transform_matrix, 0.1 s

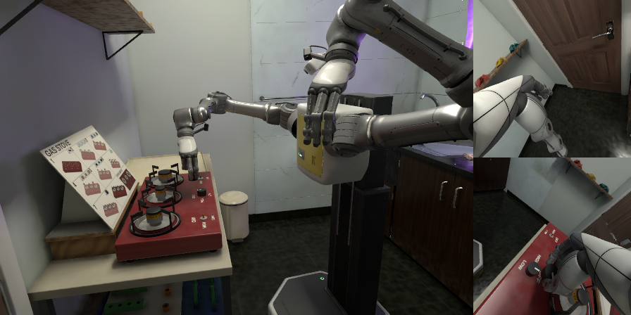R 578 -53 160, 0 -1 -100, 7 100 -1, 29, tips 15 26 134, 25 70 136, 7 73 136, -11 46 60. L 342 481 406, 0 0 -100, -71 -70 0, 104, tips 9 10 133, 25 -112 135, 6 -113 135, -11 -113 131. Base. Camera 645 1019 535, -21 -94 -28, -97 23 -4
right matrix: -0.998 0.066 -0.003 0.578 0.066 0.998 -0.005 -0.053 0.002 -0.005 -1.000 0.160; gripper: 0.029; thumb: 0.015 0.026 0.134; index: 0.025 0.070 0.136; middle: 0.007 0.073 0.136; ring: -0.011 0.046 0.060
left matrix: 0.704 -0.710 0.004 0.342 -0.710 -0.704 -0.002 0.481 0.004 -0.001 -1.000 0.406; gripper: 0.104; thumb: 0.009 0.010 0.133; index: 0.025 -0.112 0.135; middle: 0.006 -0.113 0.135; ring: -0.011 -0.113 0.131
base: 0.000 0.000 0.000

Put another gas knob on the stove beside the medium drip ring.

right matrix: -0.986 -0.165 0.001 0.578 -0.165 0.986 0.002 -0.015 -0.001 0.002 -1.000 0.156; gripper: 0.014; thumb: 0.014 0.038 0.131; index: 0.025 0.065 0.134; middle: 0.007 0.067 0.133
left matrix: 0.704 -0.710 0.003 0.342 -0.710 -0.704 -0.003 0.481 0.004 0.000 -1.000 0.406
